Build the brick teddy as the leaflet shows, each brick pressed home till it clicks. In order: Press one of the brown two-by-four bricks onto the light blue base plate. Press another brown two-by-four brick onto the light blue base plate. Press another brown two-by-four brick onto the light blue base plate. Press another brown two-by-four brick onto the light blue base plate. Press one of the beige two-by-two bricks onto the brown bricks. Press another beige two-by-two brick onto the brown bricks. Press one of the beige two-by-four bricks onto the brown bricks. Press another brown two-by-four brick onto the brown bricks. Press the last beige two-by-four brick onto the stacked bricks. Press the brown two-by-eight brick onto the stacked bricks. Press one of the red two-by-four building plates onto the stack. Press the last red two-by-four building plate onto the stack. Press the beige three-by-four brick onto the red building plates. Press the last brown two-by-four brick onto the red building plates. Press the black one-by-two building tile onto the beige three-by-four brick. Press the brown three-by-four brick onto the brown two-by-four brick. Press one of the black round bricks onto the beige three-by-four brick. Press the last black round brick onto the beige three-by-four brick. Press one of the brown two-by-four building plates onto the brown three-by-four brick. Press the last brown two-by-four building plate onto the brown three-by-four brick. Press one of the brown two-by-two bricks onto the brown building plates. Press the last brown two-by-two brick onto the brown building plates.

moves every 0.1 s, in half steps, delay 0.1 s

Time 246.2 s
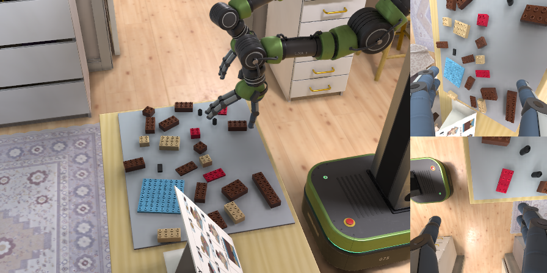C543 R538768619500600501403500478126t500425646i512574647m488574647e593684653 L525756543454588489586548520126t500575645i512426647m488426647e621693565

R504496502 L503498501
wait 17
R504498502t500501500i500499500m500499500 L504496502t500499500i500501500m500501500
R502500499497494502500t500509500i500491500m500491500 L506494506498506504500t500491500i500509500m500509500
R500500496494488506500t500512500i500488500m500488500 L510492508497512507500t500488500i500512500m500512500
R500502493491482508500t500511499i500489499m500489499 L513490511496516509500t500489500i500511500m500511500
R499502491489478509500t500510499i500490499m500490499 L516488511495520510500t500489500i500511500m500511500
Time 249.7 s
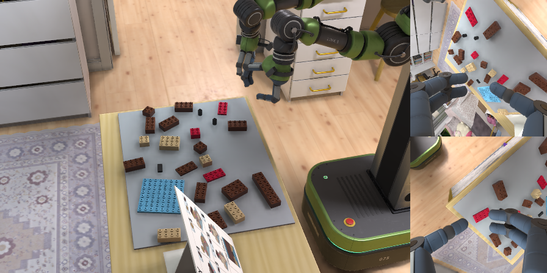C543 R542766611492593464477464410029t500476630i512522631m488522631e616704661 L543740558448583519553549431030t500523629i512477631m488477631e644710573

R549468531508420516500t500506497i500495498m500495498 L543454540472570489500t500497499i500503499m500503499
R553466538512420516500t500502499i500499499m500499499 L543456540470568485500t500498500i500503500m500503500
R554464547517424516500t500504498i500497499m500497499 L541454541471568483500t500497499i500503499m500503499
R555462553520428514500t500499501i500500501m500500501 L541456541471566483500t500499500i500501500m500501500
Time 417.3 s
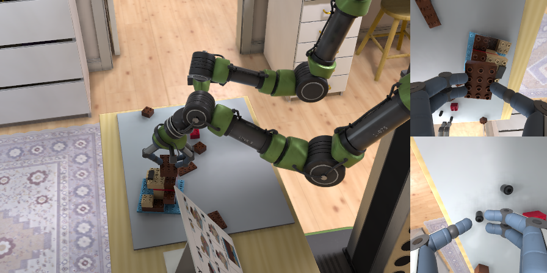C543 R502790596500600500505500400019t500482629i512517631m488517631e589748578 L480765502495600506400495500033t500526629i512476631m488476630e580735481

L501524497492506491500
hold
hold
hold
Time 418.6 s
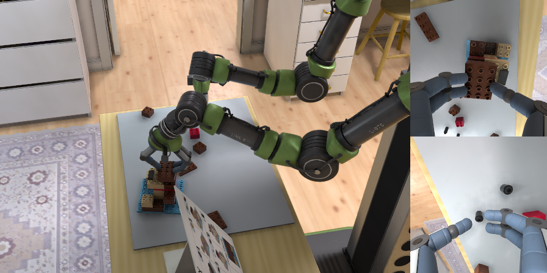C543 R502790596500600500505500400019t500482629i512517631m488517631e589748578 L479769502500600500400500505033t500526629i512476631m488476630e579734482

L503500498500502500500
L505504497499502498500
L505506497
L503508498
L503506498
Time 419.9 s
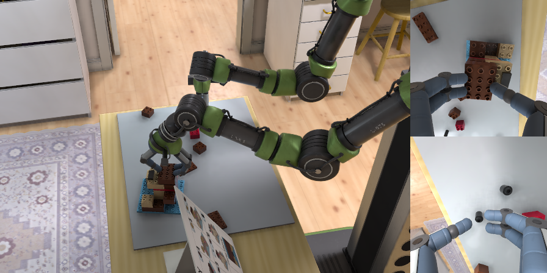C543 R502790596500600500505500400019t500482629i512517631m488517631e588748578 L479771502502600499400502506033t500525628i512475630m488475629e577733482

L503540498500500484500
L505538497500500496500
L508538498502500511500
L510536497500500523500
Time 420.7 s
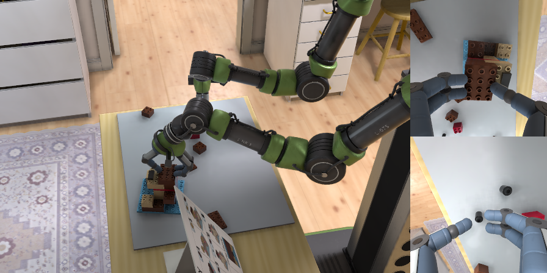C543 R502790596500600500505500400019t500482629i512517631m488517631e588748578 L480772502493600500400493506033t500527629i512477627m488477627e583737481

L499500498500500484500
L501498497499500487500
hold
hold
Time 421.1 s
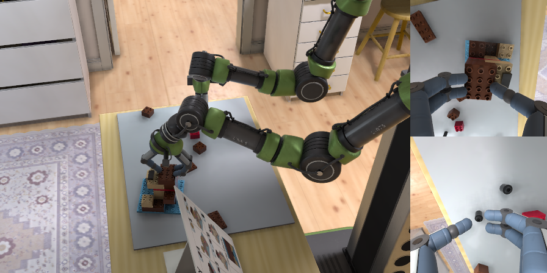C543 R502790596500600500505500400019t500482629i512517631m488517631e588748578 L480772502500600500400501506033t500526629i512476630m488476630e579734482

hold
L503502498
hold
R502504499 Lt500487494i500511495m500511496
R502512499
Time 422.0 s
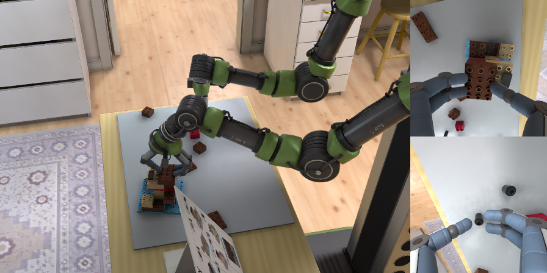C543 R502794596500600500506500400019t500482629i512517631m488517631e589748578 L480772502501600500400501506033t500526629i512476630m488476630e579734482

R503518498
R502512499
hold
hold
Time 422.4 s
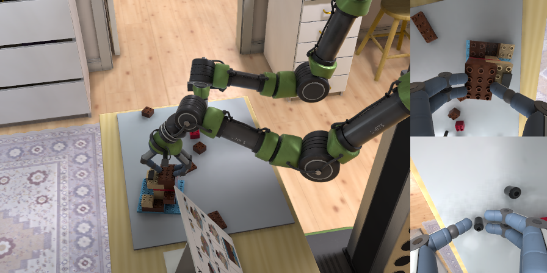C543 R502796596500600500506500400019t500482629i512517631m488517631e589748578 L480772502501600500400501506033t500526629i512476630m488476630e579734482

hold
Rt500504500i500496500m500496500 Lt500488495m500511495
Rt500505500i500495500m500495500
Rt500505500i500495500m500495500
Rt500502499i500499499m500498499
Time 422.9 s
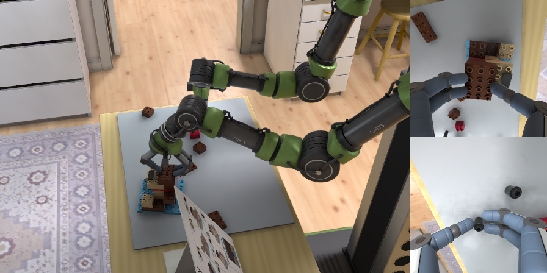C543 R502796596500600500506500400011t500486630i512513631m488514631e589748578 L480772502501600500400501506033t500526629i512476630m488476630e579734482

Rt500504497i500497498m500496498
Rt500507495i500495497m500494496
hold
Rm500493497 Lt500488496i500512494
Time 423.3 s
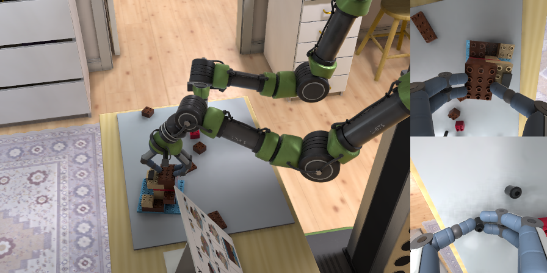C543 R502796596500600500506500400006t500488627i512509628m488514630e589748578 L480772502501600500400501506033t500526629i512476630m488476630e579734482

Rt500504499
Ri500499500
hold
hold
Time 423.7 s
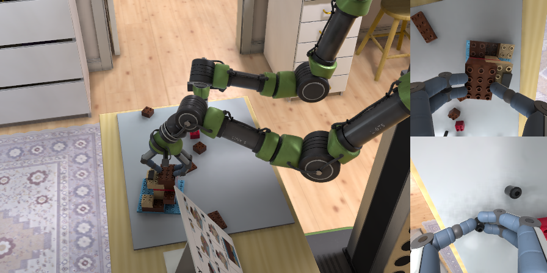C543 R502796596500600500506500400005t500488628i512507628m488514631e589748578 L480772502500600500400500506033t500526629i512476630m488476630e579734482

R503480498501500506500t500503499i500501501m500494497 Lt500491497i500509496m500509496
R503462493499504517500t500502499 L503500498t500497499i500503499m500503499
R497444472484520540500 Lt500501500i500499500m500499500
R487440444469542561500t500502500i500501501m500495498 L503496498t500502500i500498500m500498500
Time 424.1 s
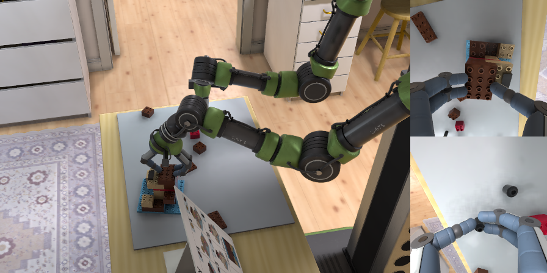C543 R501792595491600499503499400006t500488628i512508628m488514631e593749578 L480772502501600500400501506033t500526629i512476630m488476630e579734482

R478442417450562572500 L503482498t500503500i500497500m500497500
R470446401437574573500 L507466496500498500500
R466452390426582563500t500502499i500501500 L531466479500488500500i500498500
R463456385418586554500 L561482461500476500500t500496500i500504500m500504500
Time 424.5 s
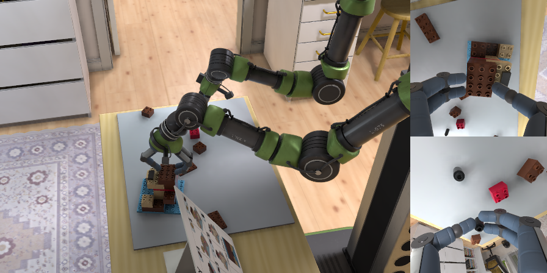C543 R496783579448583481472463411007t500488629i512509629m488514631e604750578 L481768501501600499400501504038t500529629i512473630m488473630e579735482

R460458379413590541500t500501499m500496498 L588510444500466500500t500495500m500504501
R458458376408592530500i500501501 L600530437501460502500t500495500m500504501
R458460373406594515500 L605546434501458502500t500495500i500504500m500504500
R456464373406594503500t500502499m500495498 L603554435500458500500t500497499i500502500m500502499
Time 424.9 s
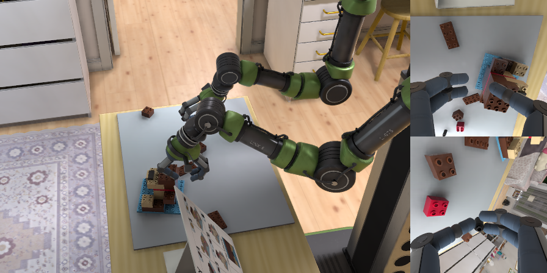C543 R488775559422559480450422463008t500487629i512510630m488513631e605751577 L496771492500600500401500483028t500523629i512478630m488478631e594743477

R454464374407592489500 L599562440498460501500t500498500i500502500m500502500
R453466372408592476500t500503499 L591566445498464501500t500497499i500502500m500502500
R452466375412590462500 L575566454500472500500t500501500i500500501m500500501
R450468376416590450500 L556562466500478500500t500497499i500502499m500502499
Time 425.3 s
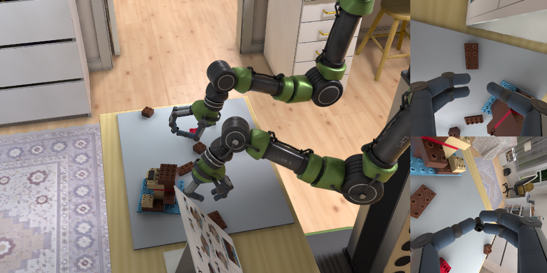C543 R480770539420560493442427535007t500487629i512510630m488513631e593749573 L511782482499600500407499463023t500520629i512480630m488480630e610748473

R450468378423588439500 L534554479t500501501i500500501m500501500
R450472383430584428500 L518544491m500501500
R453476391442580416500t500502500m500496498 Lt500501501i500500501m500500501
R457484402454572409500 L503512501
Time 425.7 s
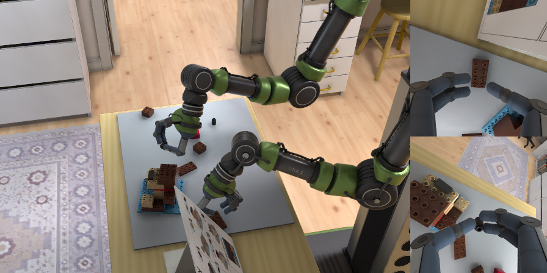C543 R472766519447585498453473584007t500487630i512510630m488513631e571741564 L515790480500600500410500457024t500521629i512480631m488481630e615749472

R465498423472560412500
R474514446487544421500t500502499
R486524469499526440500t500501499i500501500m500497498
R493528485504512460500
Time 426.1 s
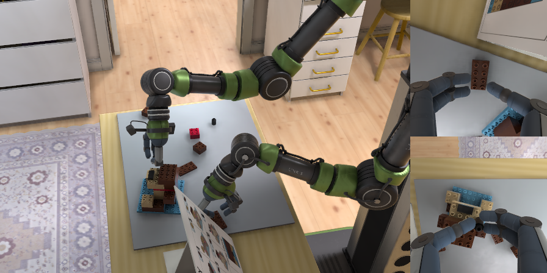C543 R468768508490599497474500597008t500487630i512510630m488513631e550726556 L515791480500600500409500457023t500521629i512480631m488480631e616749472

R500522496505504478500
Rt500502499
Rt500503498m500496498
Ri500499499
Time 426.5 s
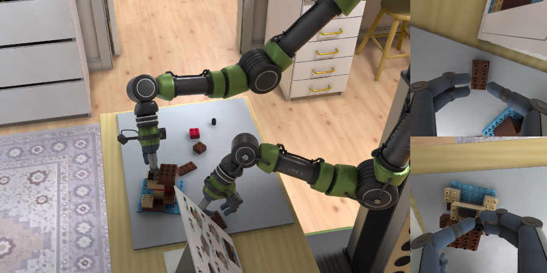C543 R468771508500600500476500597008t500486630i512511630m488513631e545721555 L515790480500600500409500458023t500521629i512480631m488480631e616749472

hold
hold
Rt500503498i500499500
Rm500495498
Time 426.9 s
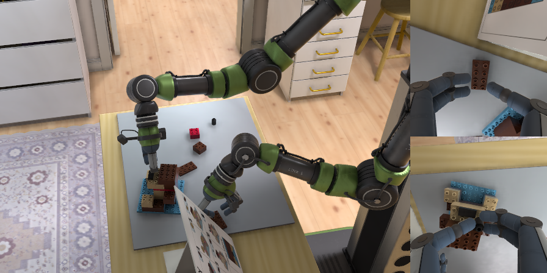C543 R468771508500600500476500597007t500487629i512510629m488513631e545721555 L515790480500600500409500458023t500521629i512480631m488480631e616749472

R504498502 L501500502
Rt500503499
hold
hold
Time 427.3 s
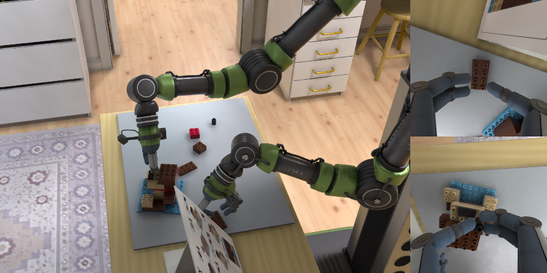C543 R468771508500600500476500597007t500487629i512509629m488513631e545721555 L515791480500600500409500457023t500521629i512480631m488480631e615749472

R508502502502500499500
R514504501503498498500
R516506500505498497500t500502499m500496498
R513506499
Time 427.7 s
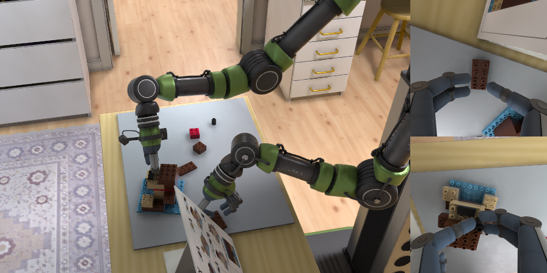C543 R469772508501600501476499597007t500487629i512509629m488513631e546722554 L515791480500600500409500458023t500521629i512480631m488480631e615749472

R510504501
R505504501
R504504502
R503506501
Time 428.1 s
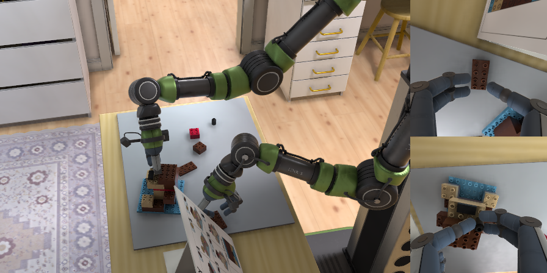C543 R470773508501600502475498597007t500487629i512509629m488513631e546722554 L515791480500600500409500458023t500521629i512480631m488480631e615749472

R503506501
R503506501
hold
Rm500497499
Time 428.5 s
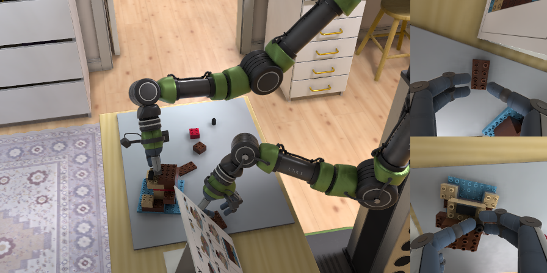C543 R470773508501600502475498597007t500488629i512509629m488513630e546722554 L515791480500600500409500458023t500521629i512480631m488480631e615749472

R503500501t500501500m500499500
Rt500499500i500501500m500501500
Rt500497500i500502500m500502500
Rt500497500i500503500m500502500
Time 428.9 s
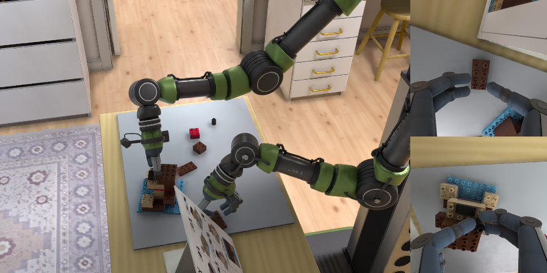C543 R470774508501600502475498597009t500486629i512510629m488515631e546722554 L515791480500600500409500458023t500521629i512480631m488480631e615749472

hold
Ri500502500
Ri500503501m500499500
hold
R503496501498500501500t500499501i500502501
R504494502497500502500
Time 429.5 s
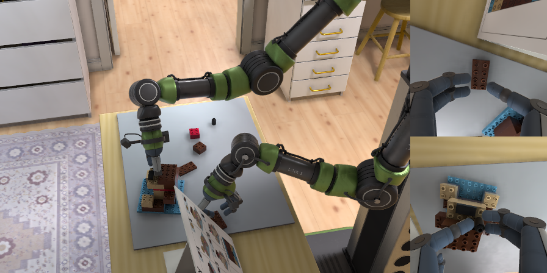C543 R470774508501600502475498597013t500484629i512514630m488516631e547722554 L515791480500600500409500457023t500521629i512480631m488480631e615749472

R504494502495500503500t500501500i500499500
Rt500505497i500496498m500496498
R503496501t500501499i500499500m500499499
Rt500505497i500497498m500496498
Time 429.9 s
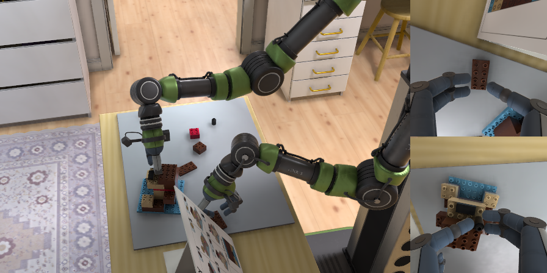C543 R470773508500600500475500597010t500486628i512512629m488514630e548723555 L515791480500600500409500458023t500521629i512480631m488480631e615749472

Rt500508496i500495498m500493497
Rt500510494i500493496m500492496
Rt500508496i500494498m500491496
Rt500506497i500497499
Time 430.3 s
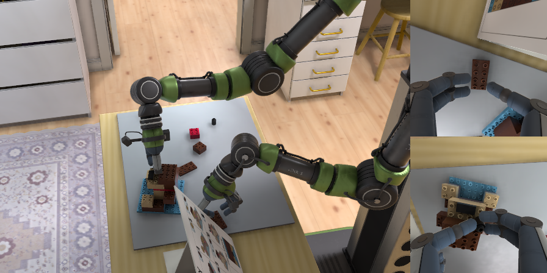C543 R470773508500600500475500597004t500490626i512507627m488514630e547723555 L515791480500600500409500457023t500521629i512480631m488480631e615749472

Rt500505499i500499501m500491497
R502500499t500504499i500501501m500492497
R502500496t500503499i500502501
Rt500502499i500502501m500493497
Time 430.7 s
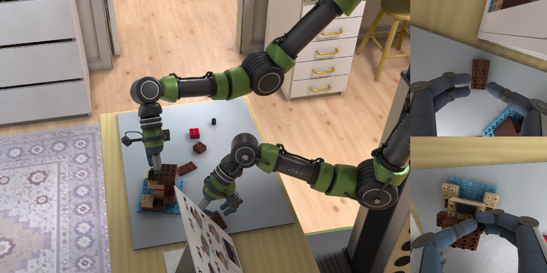C543 R470773508500600500475500597004t500489628i512506627m488515631e547723555 L515791480500600500409500458023t500521629i512480631m488480631e615749472

R502500499t500501500i500503502m500494498
Rt500501500
Rt500501500m500495498
hold
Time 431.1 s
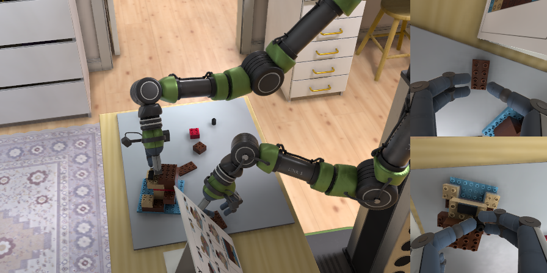C543 R470773508500600500475500597006t500488629i512509629m488514631e547723555 L515791480500600500409500458023t500521629i512480631m488480631e615749472

R503500501t500501500m500498499
R503498501t500501500m500500501
Rt500499500i500501500m500502500
Rt500497500i500503500m500503500
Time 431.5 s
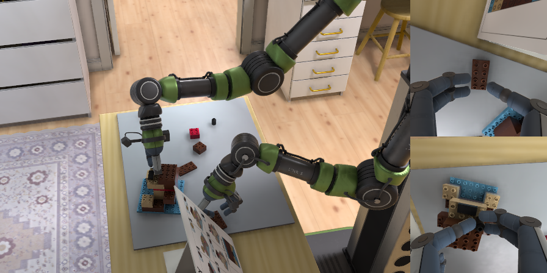C543 R470773508500600500475500597007t500487629i512509629m488515631e547723555 L515791480500600500409500457023t500521629i512480631m488480631e615749472

hold
hold
Ri500503501m500499500
Rt500499500i500503501
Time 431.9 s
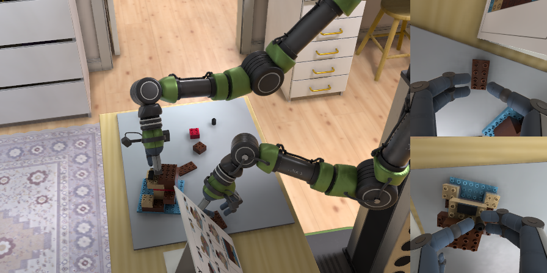C543 R470773508500600500475500597013t500485629i512512629m488517631e547723555 L515791480500600500409500458023t500521629i512480631m488480631e615749472

R503496501i500503501
R503486501
R503476501
R503470501
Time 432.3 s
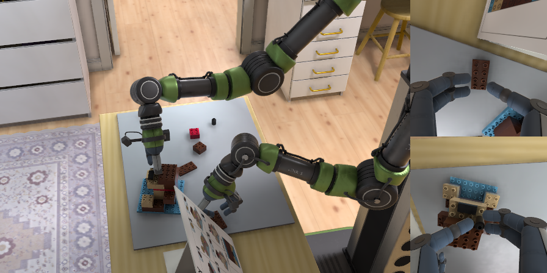C543 R470772508500600500475500597014t500484629i512515630m488516631e547723555 L515791480500600500409500458023t500521629i512480631m488480631e615749472

R503470505503500501500
R506478513508500502500
R505488520516500504500
R507496519516500504500
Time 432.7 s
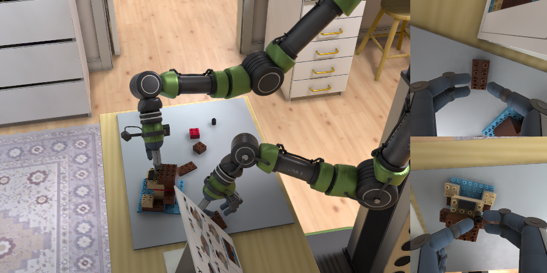C543 R471768509499600504475496597014t500484629i512515630m488516631e548723555 L515791480500600500409500458023t500521629i512480631m488480631e615749472

R504498514514500503500
R503502510
R503504505
R503506501
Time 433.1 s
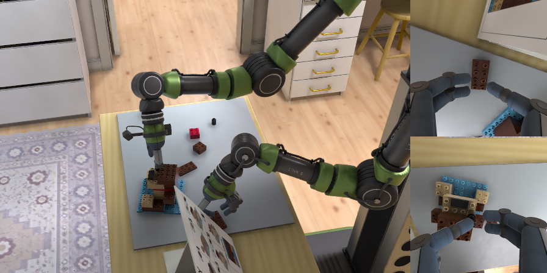C543 R471768511497599510475490596014t500484629i512515630m488516631e548724554 L515791480500600500409500458023t500521629i512480631m488480631e615749472

R503510501
R503512501
R503514501
R503514501t500499501
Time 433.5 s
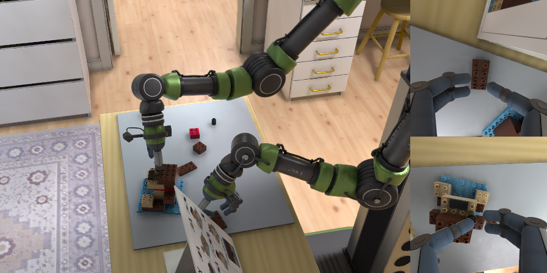C543 R471770511497599510475490596013t500485628i512515630m488516631e548724554 L515791480500600500409500458023t500521629i512480631m488480631e615749472

R502508499
R503496501t500498502
R501486502
R501476502t500497503
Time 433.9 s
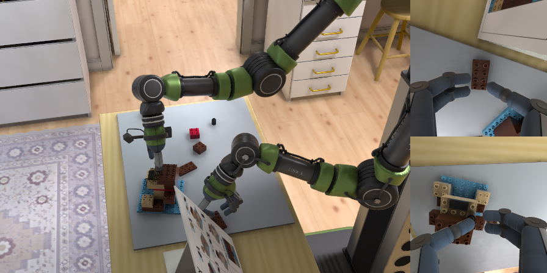C543 R471770511498599510475490596014t500484629i512515630m488516631e548724554 L515791480500600500409500458023t500521629i512480631m488480631e615749472

R501468502t500498501
R503474501t500500499
Rt500501499
hold
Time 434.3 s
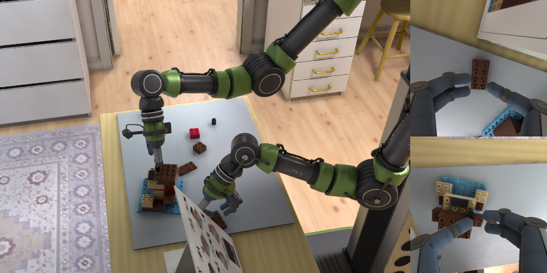C543 R471766511497599510475490596015t500483630i512515630m488516631e548723554 L515791480500600500409500458023t500521629i512480631m488480631e615749472

hold
hold
R513502518498504501500t500498500i500502501m500501500
R524504539498508501500
R543512572497516499500i500502500
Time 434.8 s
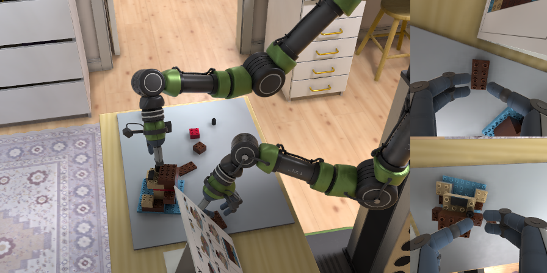C543 R472766514497600509477490597017t500482630i512516631m488516631e550725556 L515791480500600500409500458023t500521629i512480631m488480631e615749472

R556516597497520499500
R567522614496524500500
R570524624496526500500
R572526627496528500500
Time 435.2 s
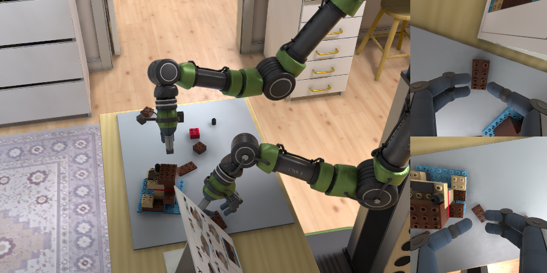C543 R482770531498600507490493599018t500482630i512517630m488517631e562737565 L515791480500600500409500458023t500521629i512480631m488480631e615749472

R575528628495528499500
R574528626496528500500
R574530626497528499500
R574530626497526499500
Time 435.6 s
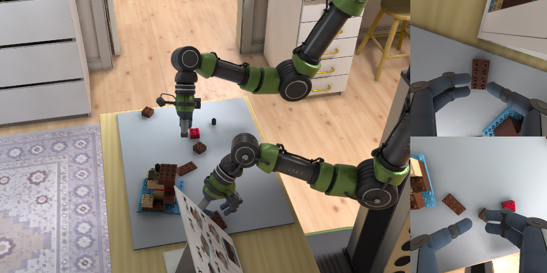C543 R493774552499600504506496600018t500482630i512517630m488517631e577745575 L515791480500600500409500458023t500521629i512480631m488480631e615749472

R573532624496526498500
R572536623495526499500
R570540619496526500500
R561542605497524499500
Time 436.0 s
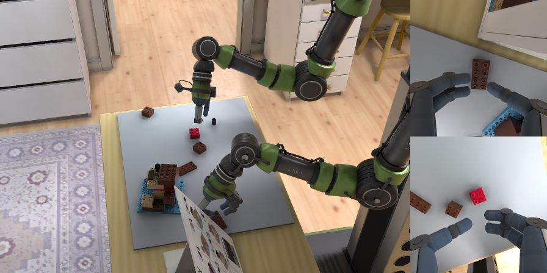C543 R505781573500600501521499598018t500482630i512517630m488517631e592749580 L515791480500600500409500458023t500521629i512480631m488480631e615749472

R552544586500518500500
R533544555500512500500
R518540526
R507528508
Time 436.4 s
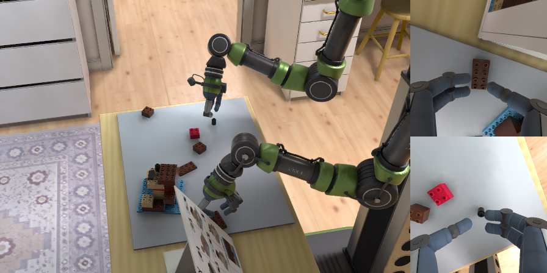C543 R511788584500600500529500596018t500482630i512517630m488517631e599750581 L515791480500600500409500457023t500521629i512480631m488480631e615749472

hold
hold
hold
hold
hold
